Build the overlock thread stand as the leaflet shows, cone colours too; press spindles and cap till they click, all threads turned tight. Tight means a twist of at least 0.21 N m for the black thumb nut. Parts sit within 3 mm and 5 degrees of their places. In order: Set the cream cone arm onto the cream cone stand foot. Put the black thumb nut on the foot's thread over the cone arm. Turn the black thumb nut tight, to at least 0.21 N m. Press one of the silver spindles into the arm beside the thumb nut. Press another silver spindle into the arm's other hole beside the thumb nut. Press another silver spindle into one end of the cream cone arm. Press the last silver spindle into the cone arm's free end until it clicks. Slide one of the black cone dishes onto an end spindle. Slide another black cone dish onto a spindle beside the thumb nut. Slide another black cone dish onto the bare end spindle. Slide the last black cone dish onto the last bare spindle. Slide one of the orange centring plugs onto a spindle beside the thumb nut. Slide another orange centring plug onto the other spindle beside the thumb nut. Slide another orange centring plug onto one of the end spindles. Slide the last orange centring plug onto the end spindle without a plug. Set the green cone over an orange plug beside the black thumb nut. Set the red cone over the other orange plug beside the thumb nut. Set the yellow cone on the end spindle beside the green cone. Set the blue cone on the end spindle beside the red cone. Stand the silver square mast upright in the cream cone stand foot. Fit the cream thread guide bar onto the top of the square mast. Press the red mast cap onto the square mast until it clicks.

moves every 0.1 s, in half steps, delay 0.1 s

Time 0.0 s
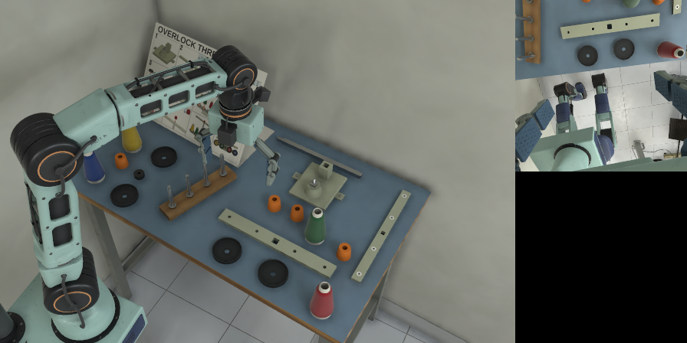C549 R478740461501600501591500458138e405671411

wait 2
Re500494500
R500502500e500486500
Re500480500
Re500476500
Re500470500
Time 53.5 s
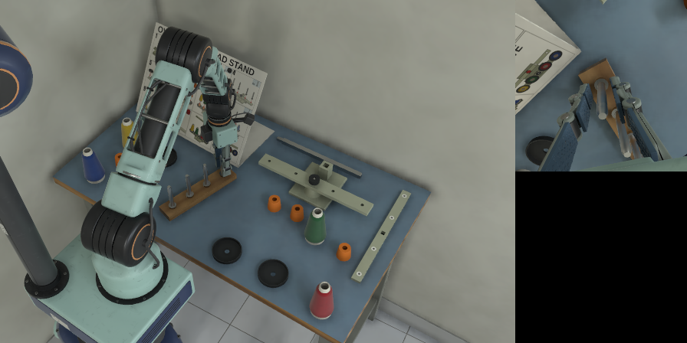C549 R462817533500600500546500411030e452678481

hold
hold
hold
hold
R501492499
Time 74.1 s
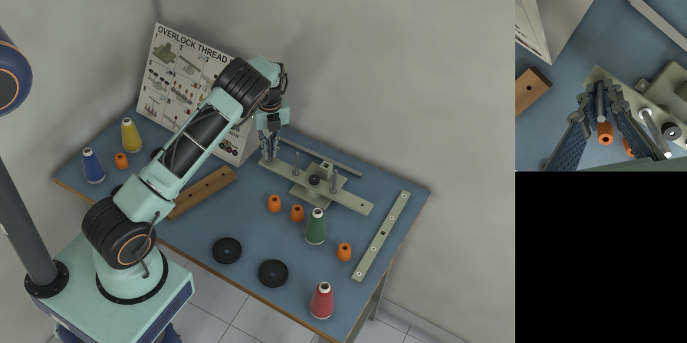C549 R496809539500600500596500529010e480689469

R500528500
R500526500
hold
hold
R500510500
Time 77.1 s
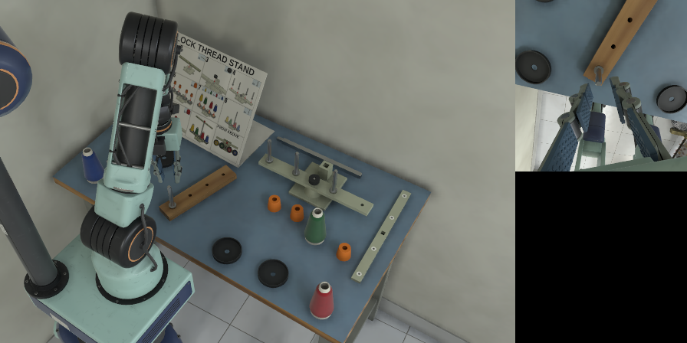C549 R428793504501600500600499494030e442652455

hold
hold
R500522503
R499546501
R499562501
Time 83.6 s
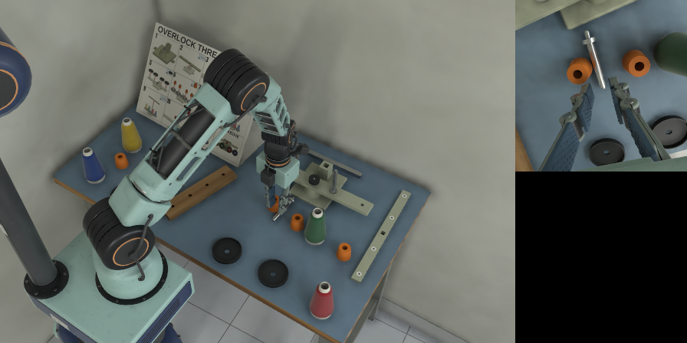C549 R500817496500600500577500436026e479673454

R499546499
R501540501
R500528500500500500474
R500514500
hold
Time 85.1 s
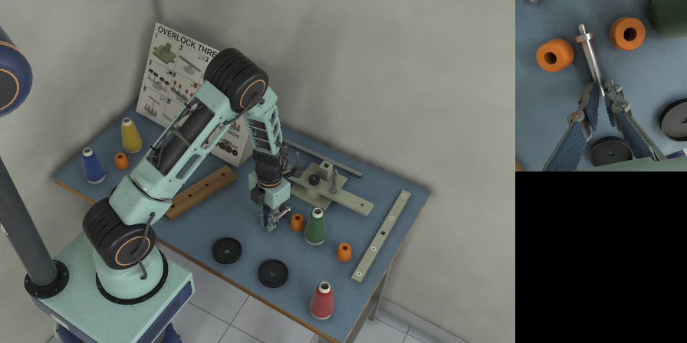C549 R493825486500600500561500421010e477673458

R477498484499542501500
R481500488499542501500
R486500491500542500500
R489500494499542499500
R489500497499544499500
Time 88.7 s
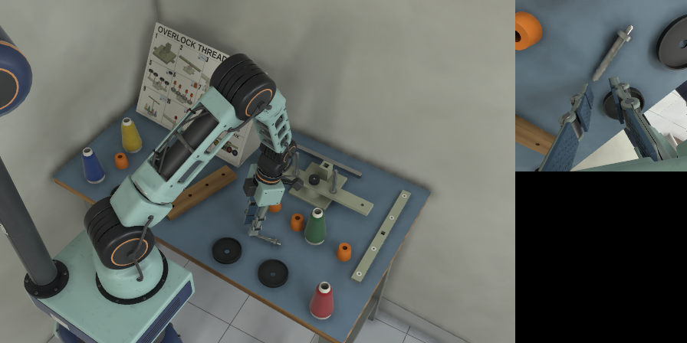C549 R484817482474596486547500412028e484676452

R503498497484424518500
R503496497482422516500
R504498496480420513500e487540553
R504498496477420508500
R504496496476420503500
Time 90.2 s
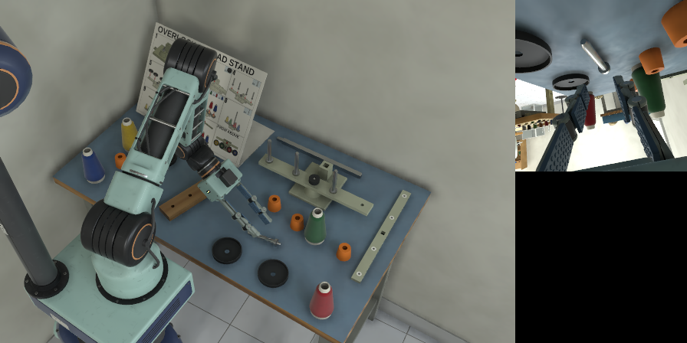C549 R488815480570558458552500586040e450690489

hold
hold
hold
R509514497500504500490
R516530493500506500500
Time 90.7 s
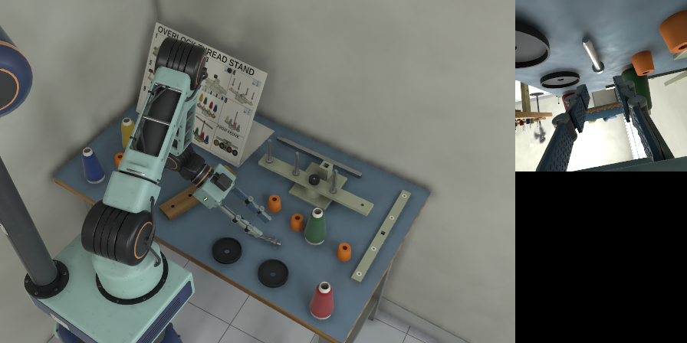C549 R488815480574556463545500589039e449692490

R517542492500506500500
R513542493500504500500
R506534497
R503524500501500501470
R500512500501500501500
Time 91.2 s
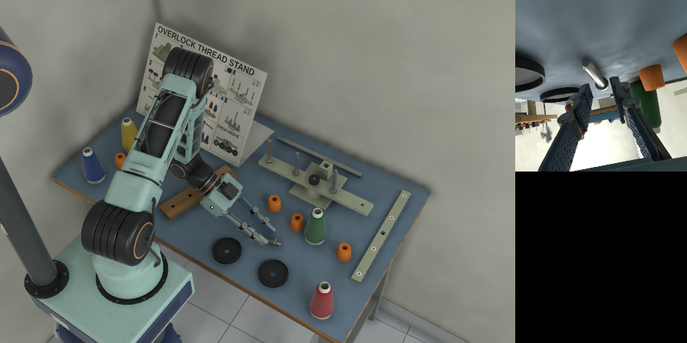C549 R491825479573556460549500587028e451700493

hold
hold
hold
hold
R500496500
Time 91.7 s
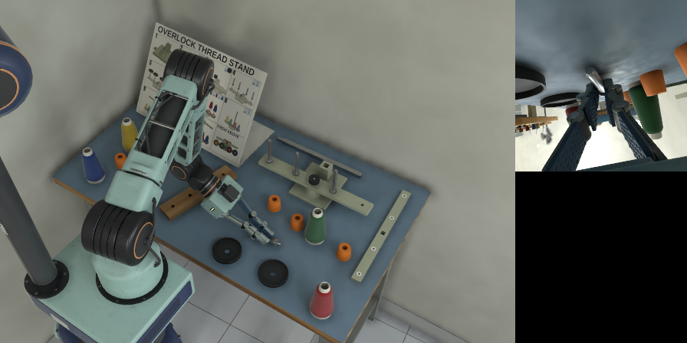C549 R491826479572556460549500587011e451701493

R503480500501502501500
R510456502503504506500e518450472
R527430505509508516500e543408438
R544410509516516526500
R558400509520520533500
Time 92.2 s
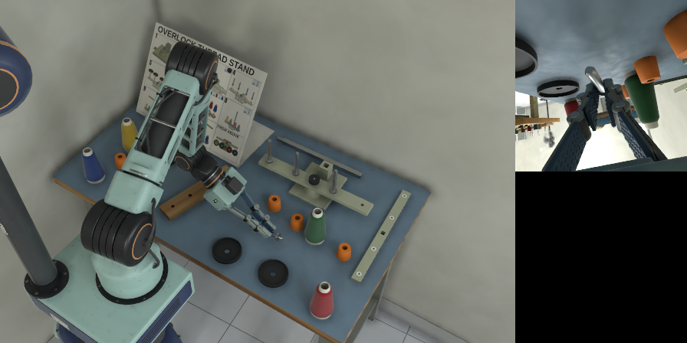C549 R495815480566564460552500585012e459682481

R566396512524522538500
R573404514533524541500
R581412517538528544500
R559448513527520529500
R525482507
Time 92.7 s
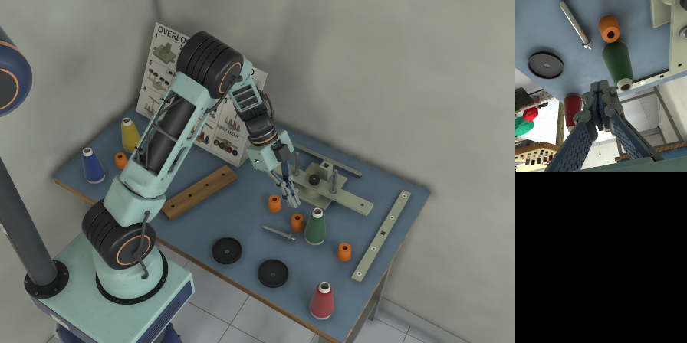C549 R514789483530591471570500571000e471661447

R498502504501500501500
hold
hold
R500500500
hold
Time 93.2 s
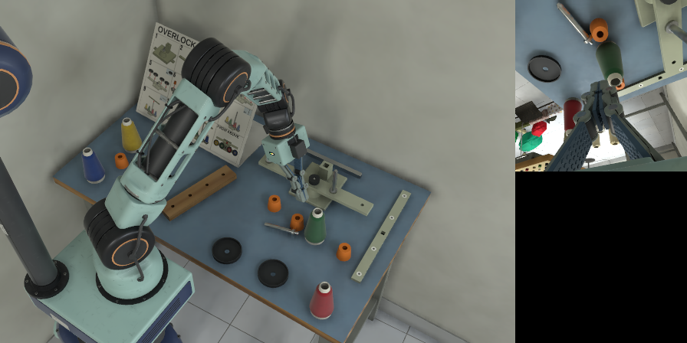C549 R515788484527592473571500571000e471661447

hold
R499502501500498500534
R490516504495494494500
R477534508488486487500
R460558513480476475500
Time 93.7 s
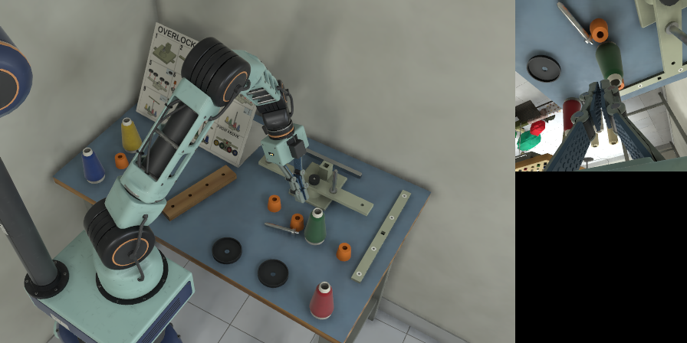C549 R514790484531591472568500573014e470663451

R447576517474468467500
R443582518473464462500
R446578518479466462500
R458560514485474470500e452578592
R473538509491482481500
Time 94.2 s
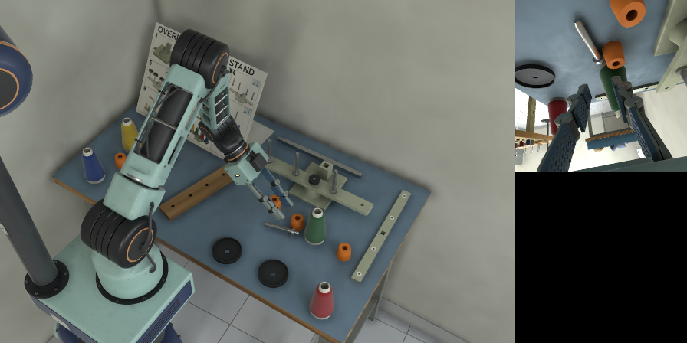C549 R500810489564570468545500589034e457682481

R488518505495492491500
R496506501
hold
R500500500501500501500
R500500500
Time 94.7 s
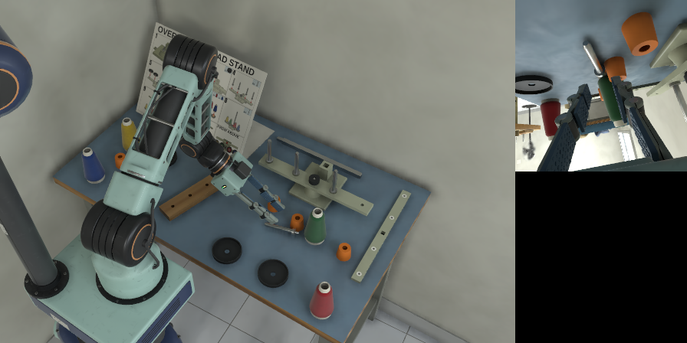C549 R498814489570564469540500592034e455685485

R501502499500498500493
R509520495501498501500
R516540491503498506500
R516548491503498506500
R512548492501498504500
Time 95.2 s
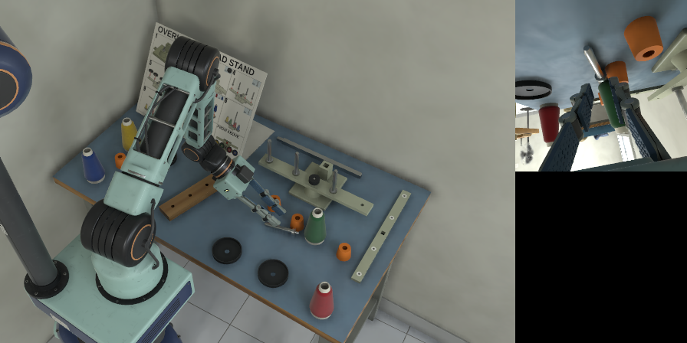C549 R500819488569566471539500592027e457689486

R504536499
R501522501
R499510501
hold
hold
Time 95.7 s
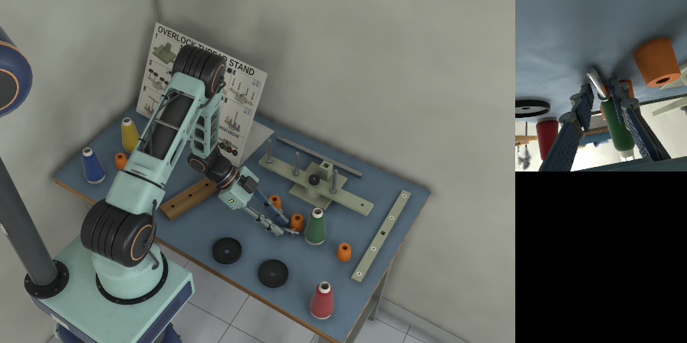C549 R501826488569567472538500592027e458694488

R499502499500498500473
hold
R499502499
hold
hold
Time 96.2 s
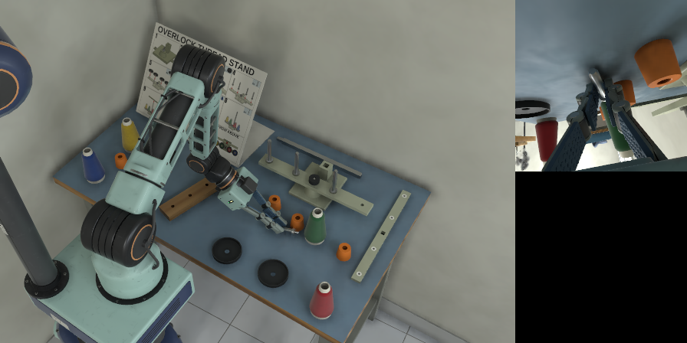C549 R501826488569567473537500593011e458694488

hold
hold
hold
R501486499
R501472499
R500464500
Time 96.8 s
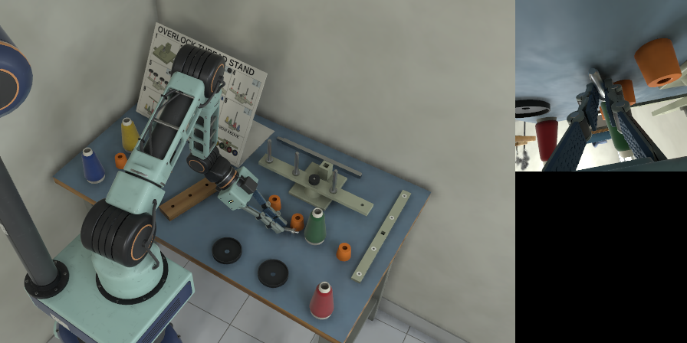C549 R501824488569567473537500593011e457691486

R499464501
R500462503
R501458501
R501438499500502500500e500448465
R504416499500504503500
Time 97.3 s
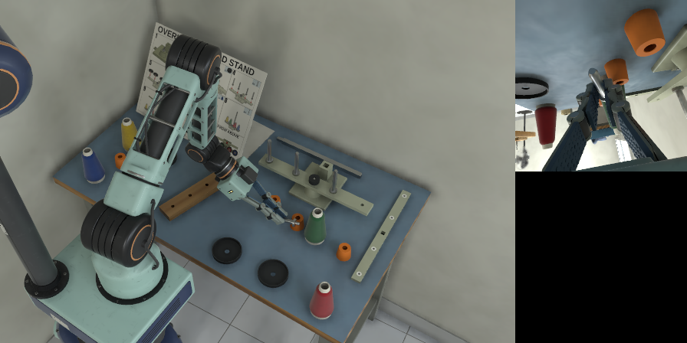C549 R501813488569567473537500593011e456681481

R516394499504510513500
R531390501511518523500
R551410502520532536500
R568436505528542548500
R576466508536544551500
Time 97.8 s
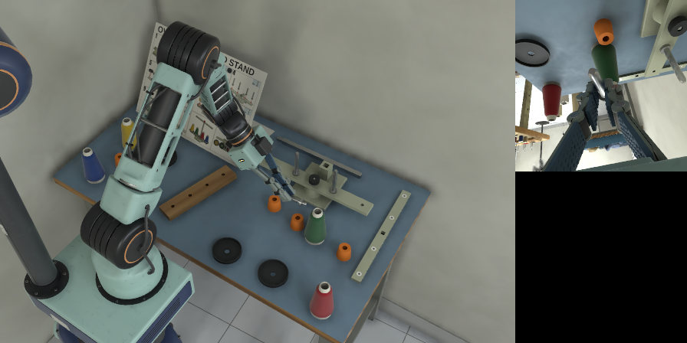C549 R509788488548583470553500585011e463660454

R580486510544546550500
R580502510549546547500e601532409
R582510511554548543500
R583520510558548539500
R585528511561548533500
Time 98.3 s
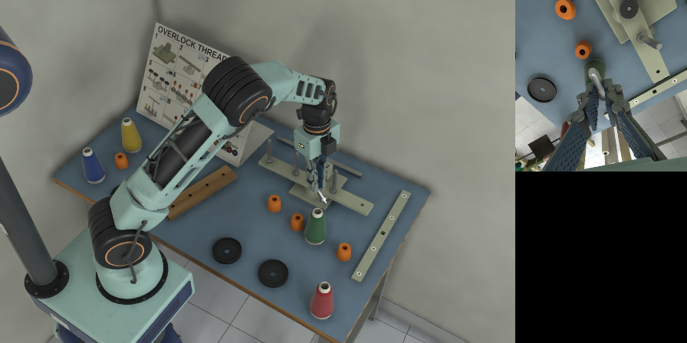C549 R530786490499600501584500555011e487669430

R585536511564550528500
R582542511564548522500
R579546511563546515500
R575546510559542511500
R556536505544532506500
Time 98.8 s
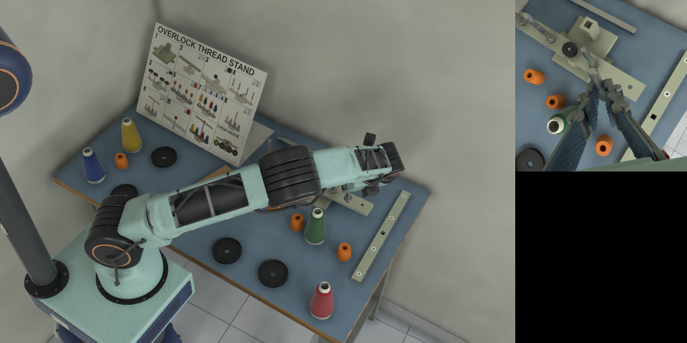C549 R552796493491581558599500515011e505694400

R537526504530522502500
R517516503514514500500
hold
R499500501500500500500
hold
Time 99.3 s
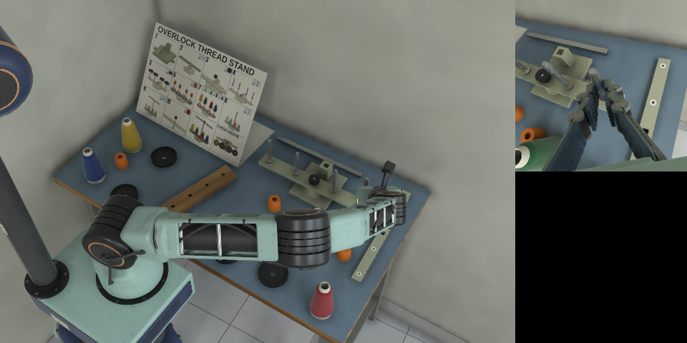C549 R559800494499569572600500501011e507704392

hold
R501512499
R504522499499500501500
R503524500
R501518501
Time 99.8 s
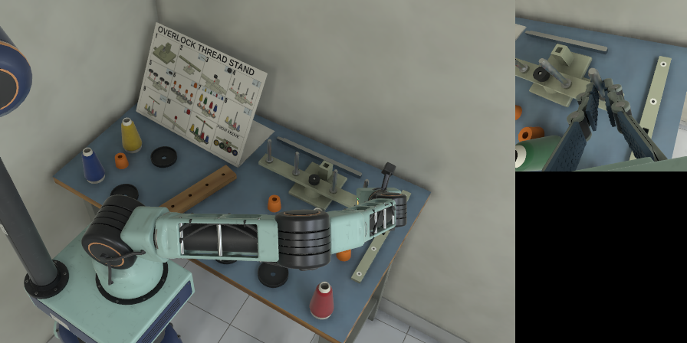C549 R559803494498570572600501501011e508706393

R501508499499500499500
hold
hold
R500510500
R500520500
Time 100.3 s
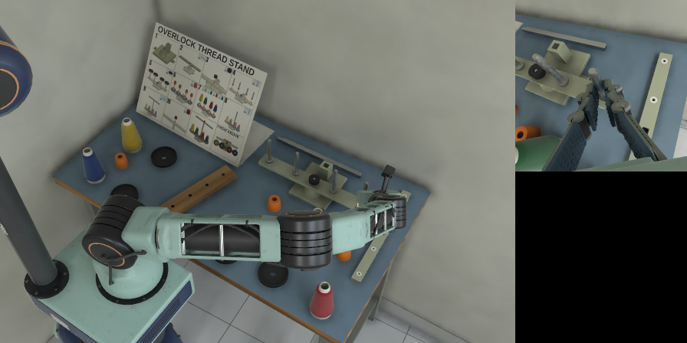C549 R559805494499570571600500501011e508707393

R500522500
R499524499
R500526500
hold
hold
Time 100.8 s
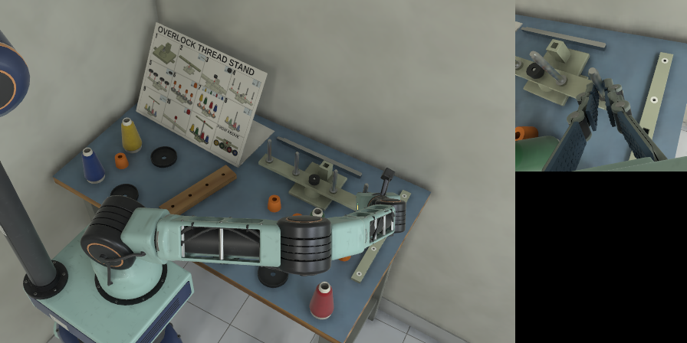C549 R559806494499569573600500502011e508710392

R500530500
R499534499
R499536499
hold
hold
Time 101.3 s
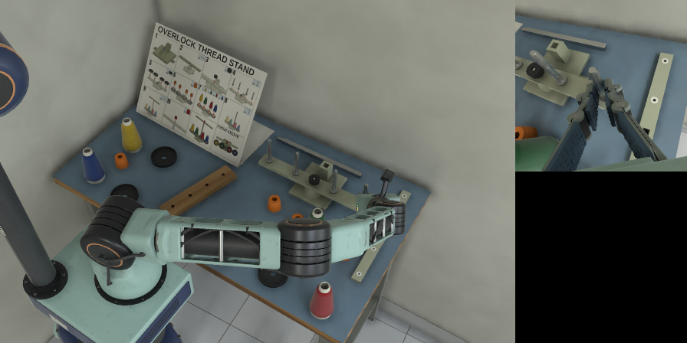C549 R559807494499568573600500502011e509711392

hold
R500518500
R500504500493500501513
R499502499
hold
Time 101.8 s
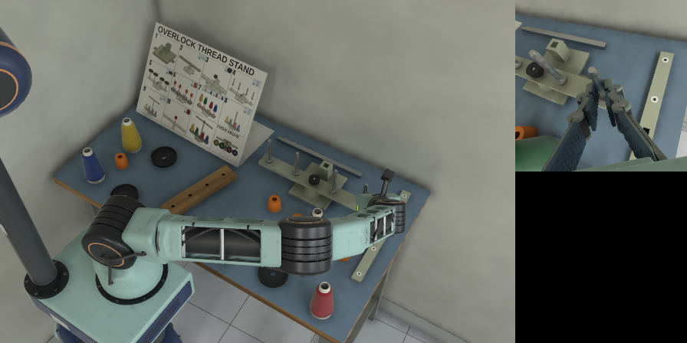C549 R559807493499569572600500502019e508709392

R499498501
R500496500
R500478500
R500456500
R500428500
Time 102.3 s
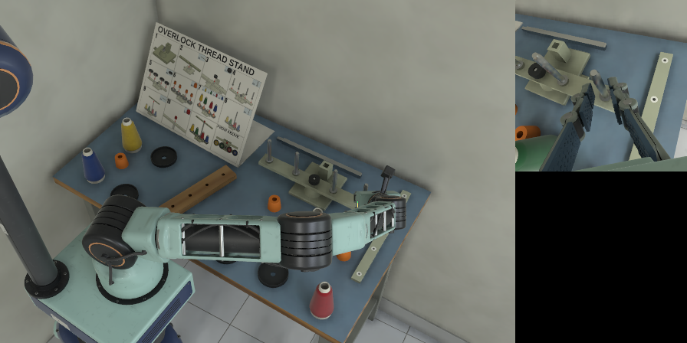C549 R559802494499570571600500501024e507705393

R499410499
R493420496497500500500
R485446490493502501500
R463476475486504502500
R438502457479506501540
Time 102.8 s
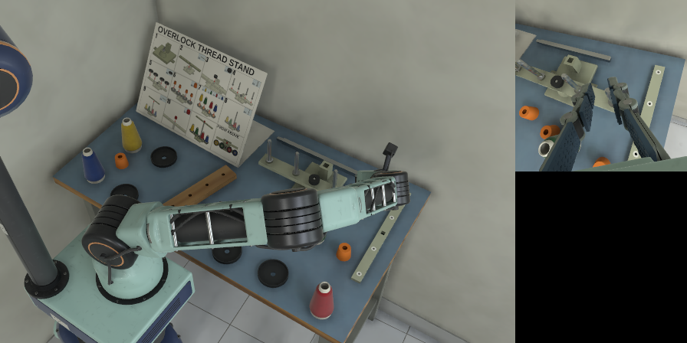C549 R555785491500574567600501499024e500687393

R414520443470508500540
R402530433463510502540
R399540433462512503540
R402550433463512504540
R403560434463510504540
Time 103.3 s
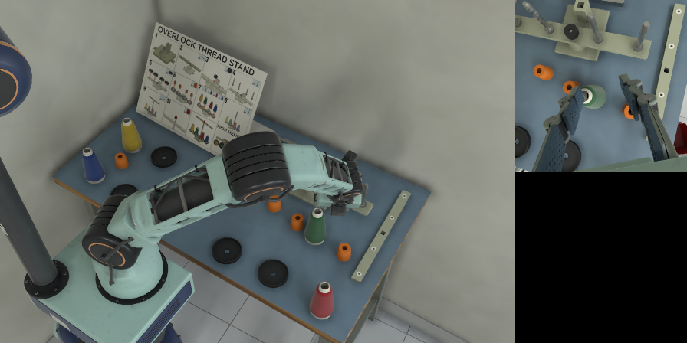C549 R530794474505591541599500489070e486665403

R409566437464508506530
R410570439464508506500
R410572439466510507500
R414566443467510506500
R422560449470508506500
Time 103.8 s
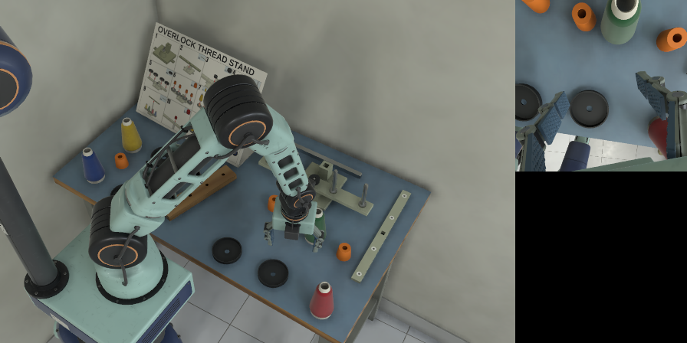C549 R506812457502599513598500480100e480661427

R443544463477506505500
R465530475484504504500
R483514488
R493504496496500501500
hold
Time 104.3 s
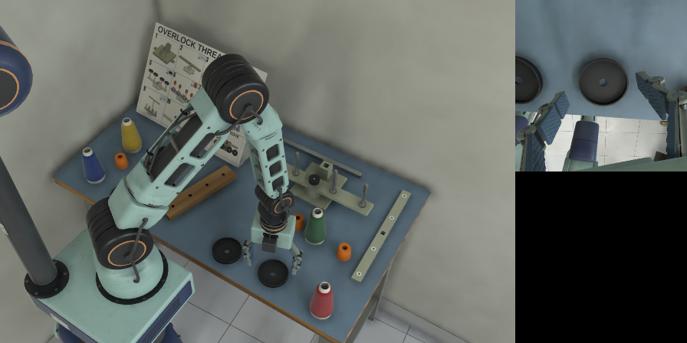C549 R497819451500600501597500476100e479664440

hold
hold
hold
R504520499
R507538499
R506538497
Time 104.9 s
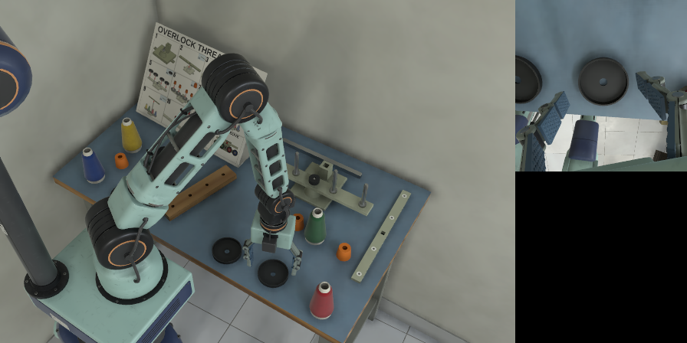C549 R497822451500600500597500477100e482668442

R501526499500500500475
R499514499
hold
hold
R499500501
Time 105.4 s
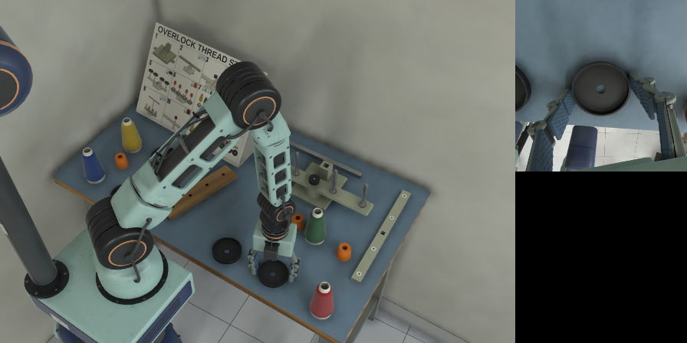C549 R498827451500600500597500477079e484671443

hold
R501498501
R504480504
R511460509
R528436521
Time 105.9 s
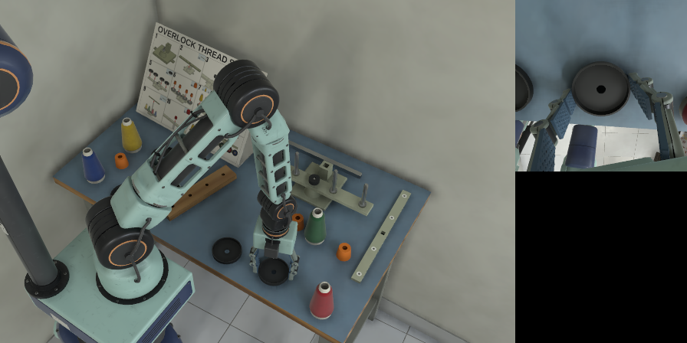C549 R499823452500600500597500477079e481667441

R544422535
R555412547
R562408552
R566410556
R572418559
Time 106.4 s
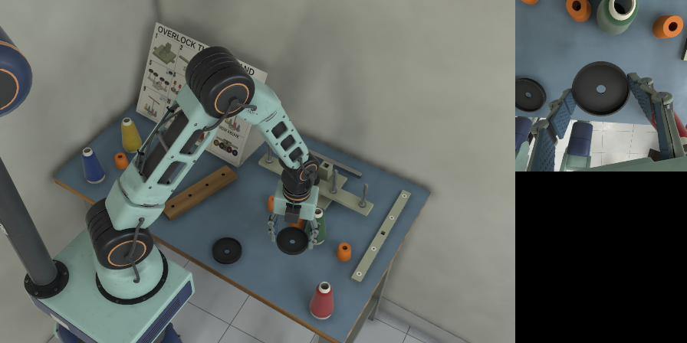C549 R514799464500600500597500477079e472657437

R577436565
R587450572
R594474577
R595494578
R596502580
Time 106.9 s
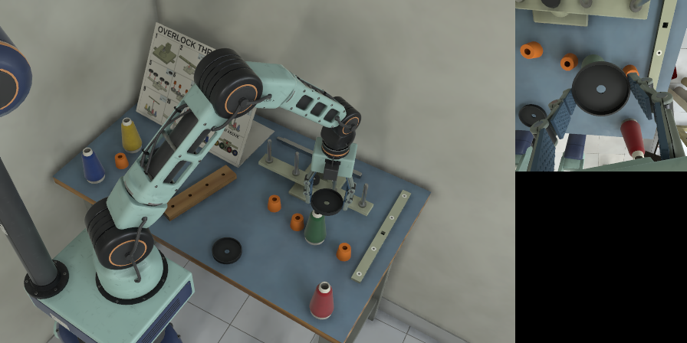C549 R537788483498600500597501477079e479666444

R595502578
R589502575502500496500
R581502569
R561500550
R540500531
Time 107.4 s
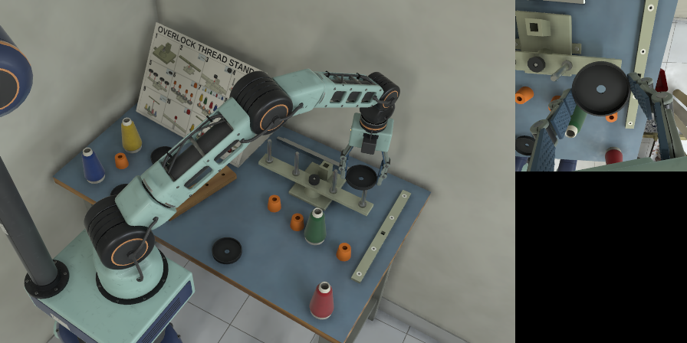C549 R558788502499600499597501477079e491688454

R521500516
hold
hold
hold
R496502484
